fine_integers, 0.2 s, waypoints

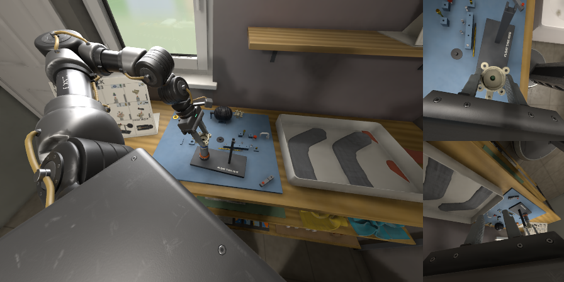R 541 -244 1098, 6 55 -83, -99 11 0, 38. L 373 320 979, 18 -38 -91, -91 -42 0, 47. Base. Head 41 50. Camera 109 50 1400, 49 42 -76, 65 -76 0
54062,-24392,109842,-17686,19753,5396,3773,37349,32012,97892,24169,-15384,5261,4739,0,0,0,7088,8652

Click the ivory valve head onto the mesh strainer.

54060,-24413,109831,-17685,19752,5398,3773,37361,32015,97978,24176,-15386,5265,3750,-12,0,-5,7075,8652
